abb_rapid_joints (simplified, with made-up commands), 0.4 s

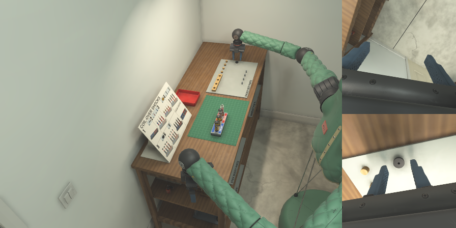R joints -34 74 48 73 73 -98 -100, 449 -1042 46, 0 0 -100, -95 33 0, 45. L joints 91 46 -77 95 92 -103 50, 821 257 231, 0 0 -100, 0 100 0, 110. Torso joints 582. Base. Camera 755 1018 1395, 10 -73 -67, -99 -3 -12
T_ROB_R: MoveAbsJ [-33.7,74.1,48.5,73.3,73.3,-98.4,-99.5], v10, fine, tool0;
T_ROB_R: g_MoveTo 44.7;
T_ROB_L: MoveAbsJ [91.2,46.1,-77.2,95.5,92.0,-103.3,49.7], v10, fine, tool0;
T_ROB_L: g_MoveTo 110.0;
Set_torso [581.9];
Set_base [0.0,0.0,0.0];

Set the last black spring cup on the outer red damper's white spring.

T_ROB_R: MoveAbsJ [-33.5,73.9,46.9,73.1,73.5,-96.9,-99.4], v40, fine, tool0;
